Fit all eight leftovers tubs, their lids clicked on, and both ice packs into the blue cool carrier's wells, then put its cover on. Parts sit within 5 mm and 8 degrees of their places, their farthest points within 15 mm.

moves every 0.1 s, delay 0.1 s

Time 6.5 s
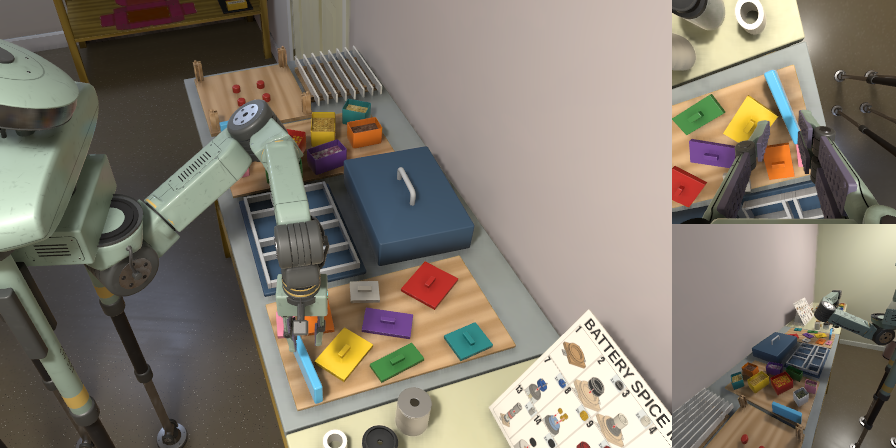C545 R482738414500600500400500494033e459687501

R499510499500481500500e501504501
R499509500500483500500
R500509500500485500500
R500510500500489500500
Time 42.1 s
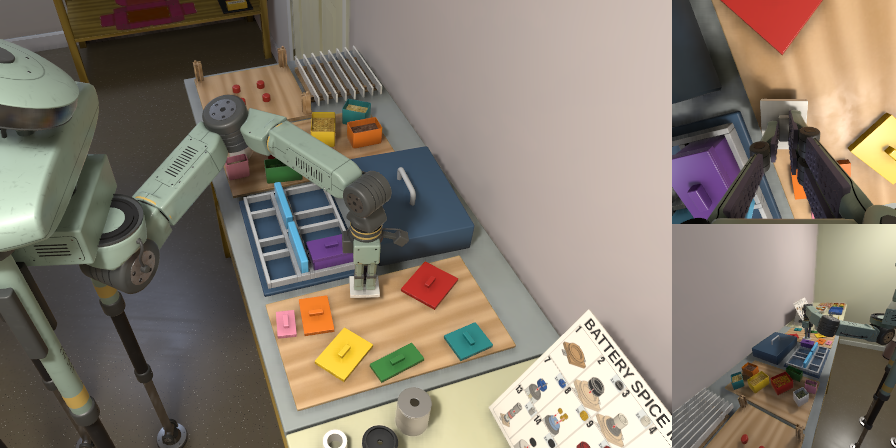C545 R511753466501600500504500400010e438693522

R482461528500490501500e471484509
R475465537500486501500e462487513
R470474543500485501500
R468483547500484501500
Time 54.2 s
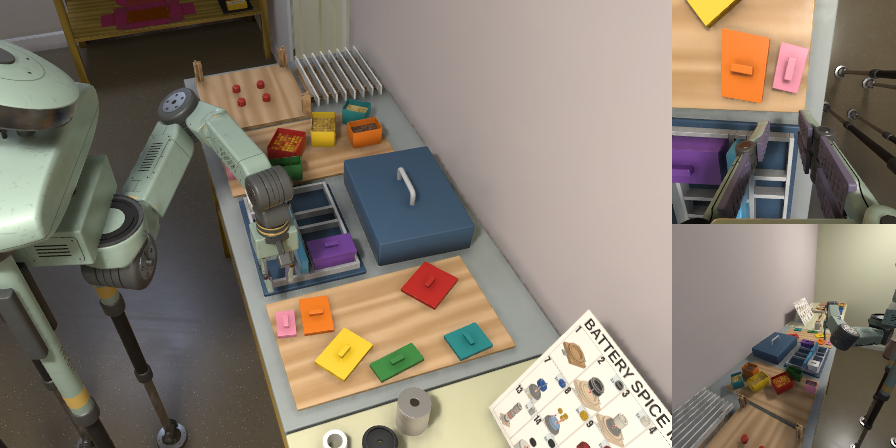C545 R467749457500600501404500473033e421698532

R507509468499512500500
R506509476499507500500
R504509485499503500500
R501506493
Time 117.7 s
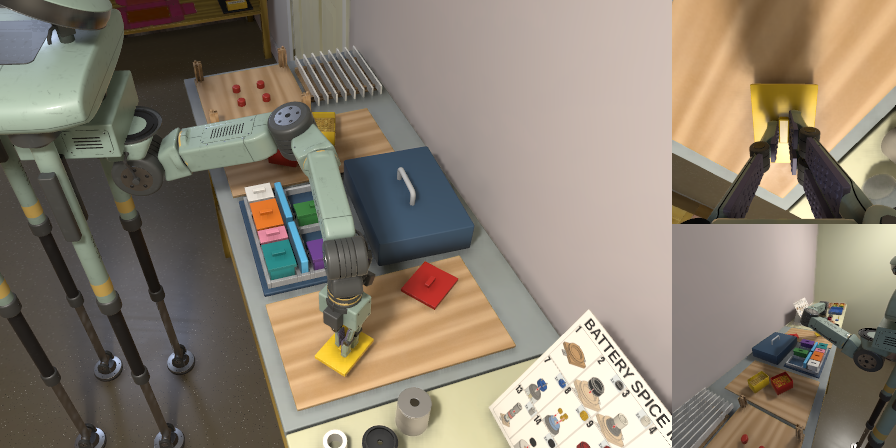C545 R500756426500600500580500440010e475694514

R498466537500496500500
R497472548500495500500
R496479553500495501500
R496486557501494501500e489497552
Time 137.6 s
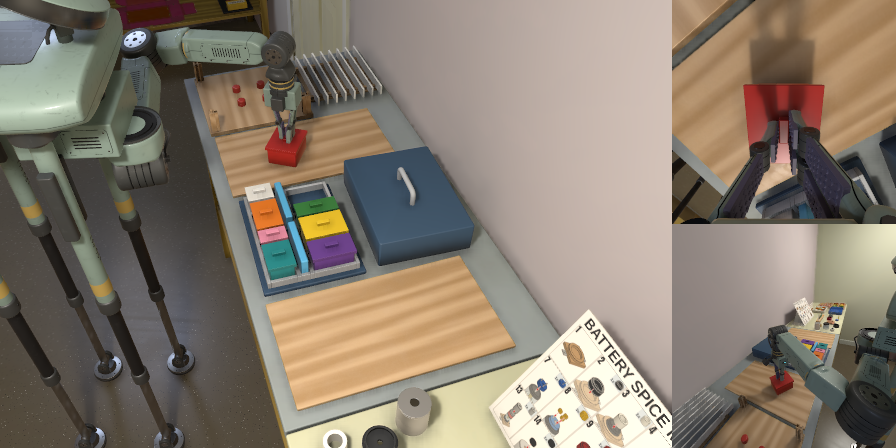C545 R464750588501600500596499472010e376701606

R504484487500510501500
R506476480500514500500
R508477476500517500500
R509481473500519500500
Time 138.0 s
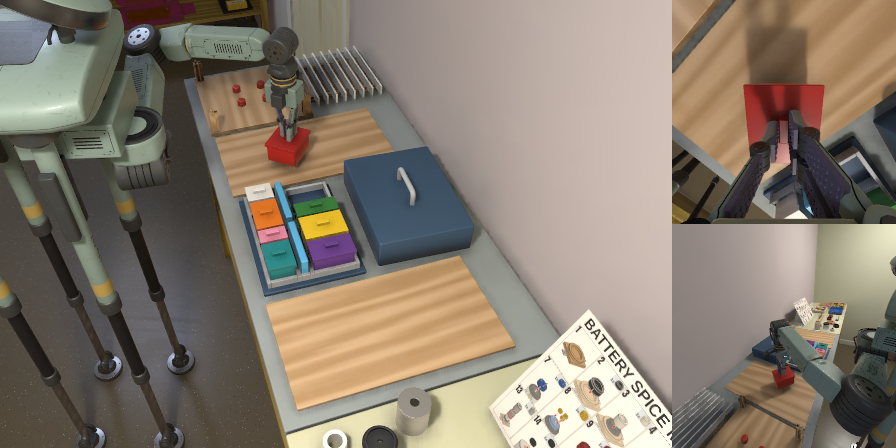C545 R466743581501600501589500455010e381697606

R510484471500519500500
R510487469500519500500
R510489468500520500500e527499500
R511490468500520500500
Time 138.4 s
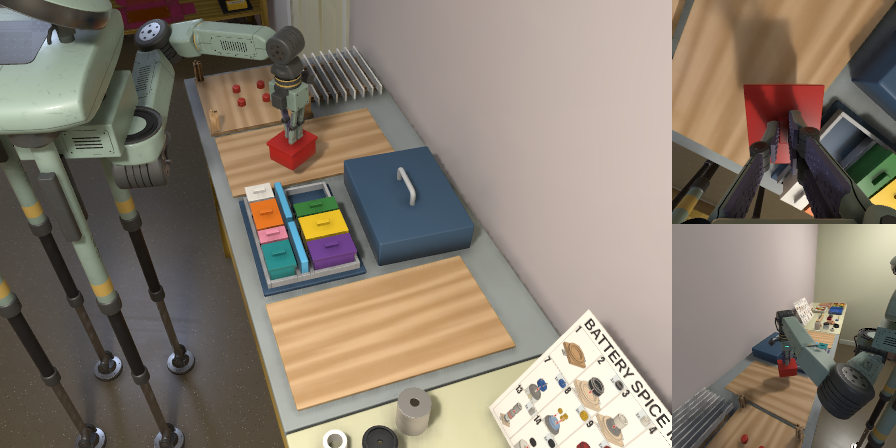C545 R470737568501600501574500432010e390695606

R511491468499520500500
R511492467500520501500
R511493467500520500500
R511494468500520500500
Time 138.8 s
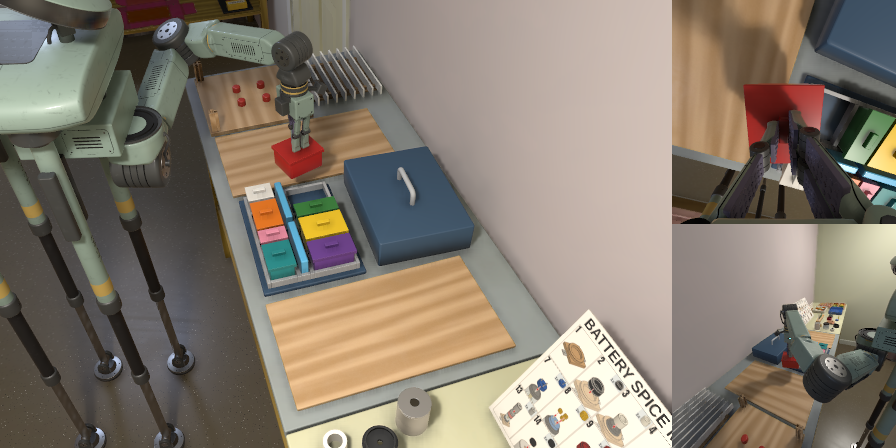C545 R475734555500600501552501414010e402693605

R510495468499519500500
R510495470499516500500
R510496471500512500500
R507499478500507500500
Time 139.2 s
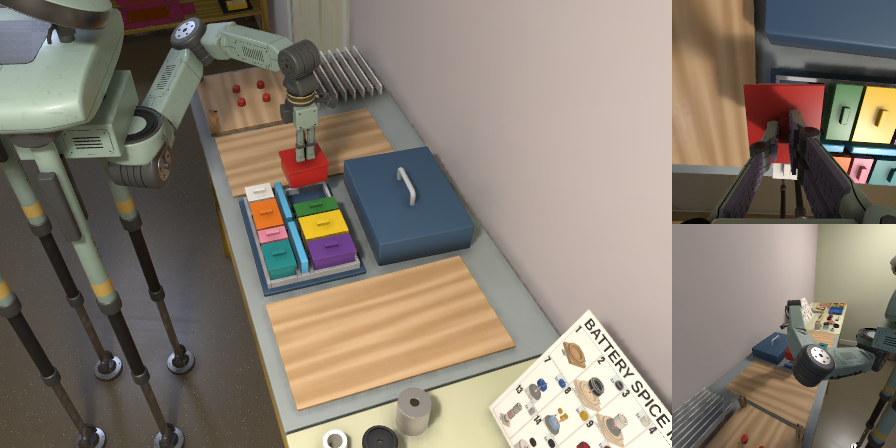C545 R479732542500600501531501405010e414692601

R505501485
R502502492499501500500
hold
R500500500
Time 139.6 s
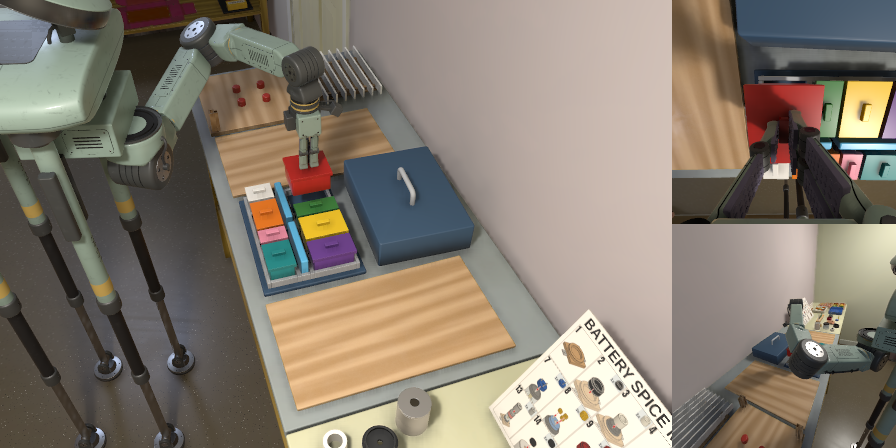C545 R480733538500600500528500404010e417691600

hold
R500500500
R500507500500500499500
R500514500
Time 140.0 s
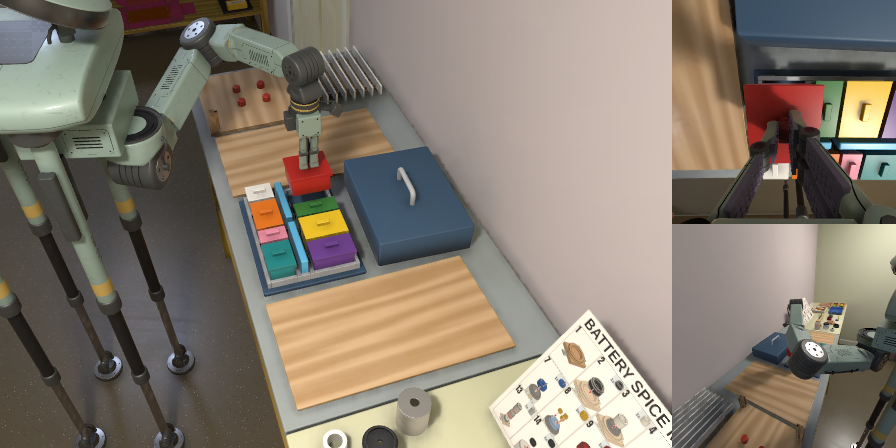C545 R480734538500600500528500404010e417692600

R500521500
R500524500
R500523500
R500518500
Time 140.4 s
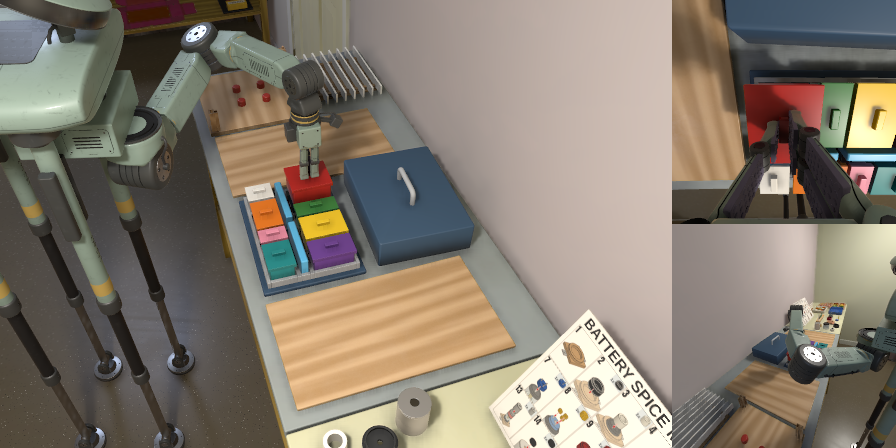C545 R480743538501600500528500404010e417696602

R500514500
R500513500
R500512500
R500510500
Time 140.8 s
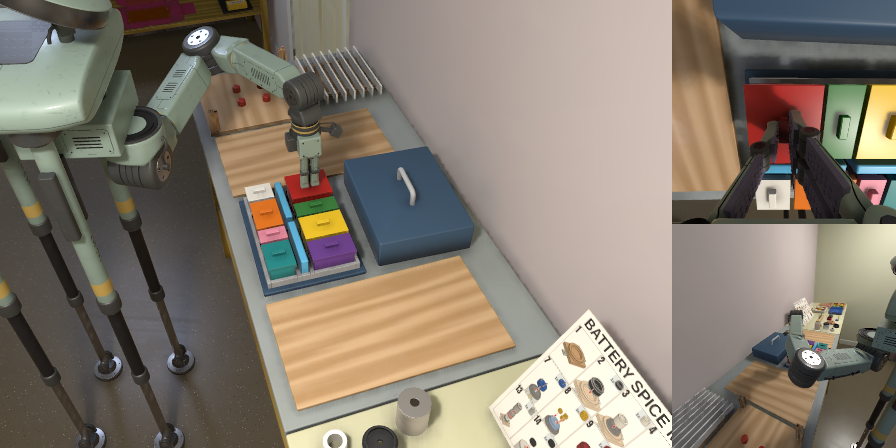C545 R480749538501600500528500404010e417698602

hold
R500501500
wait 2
R500502500501500500522
hold
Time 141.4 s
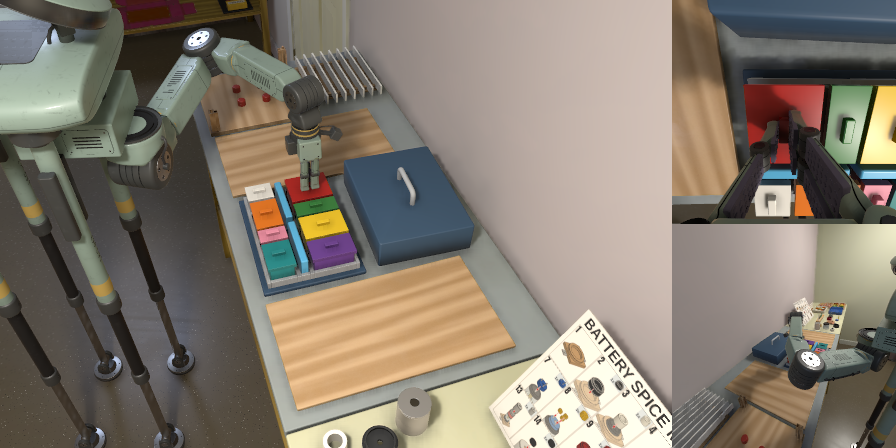C545 R480750538501600500528500404010e417699603

hold
hold
hold
hold
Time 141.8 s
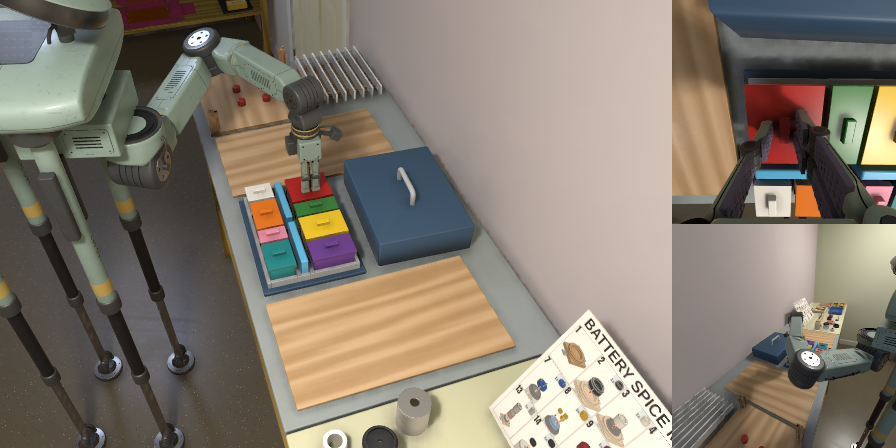C545 R480750538501600501528500404032e417699602

hold
hold
R501494499500501500500
R502487499500502500500
R507480499500505500500
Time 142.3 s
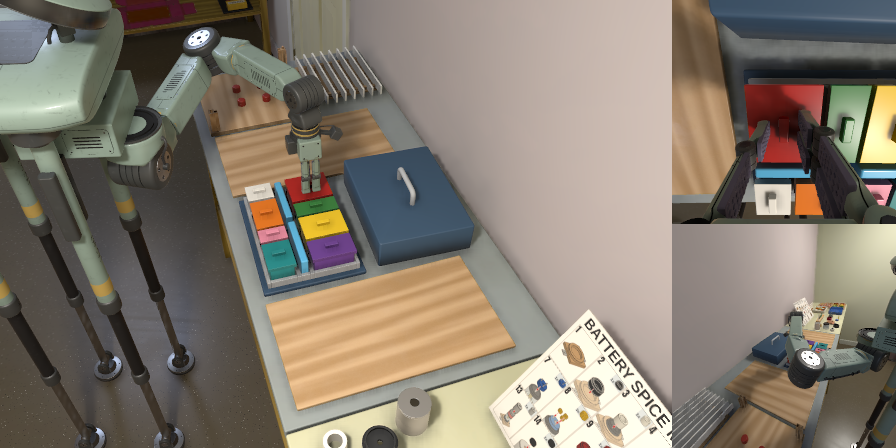C545 R480748538501600501527500404033e417698602

R513479499500510500500e512497495
R518481498500515500500
R520486498500517500500
R521488497500519500500e517494491
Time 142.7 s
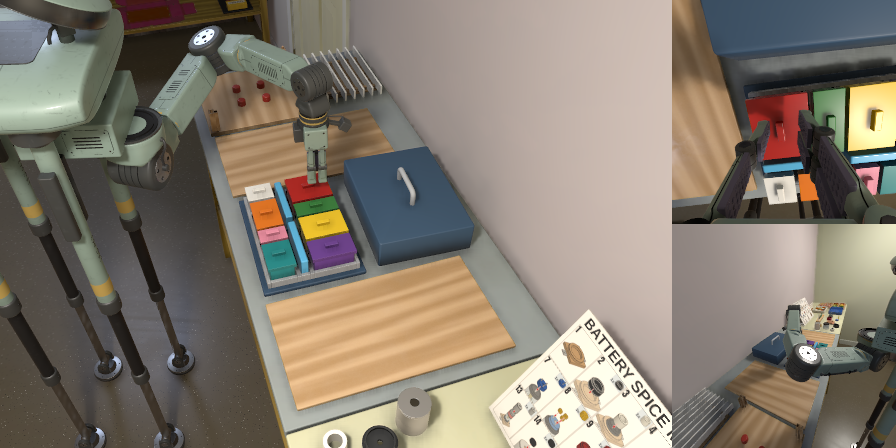C545 R487740537501600500508500400033e423696599

R521490497500520500500e513486490
R522492498500520500500e513487490
R523493498500520500500
R524494497500520500500
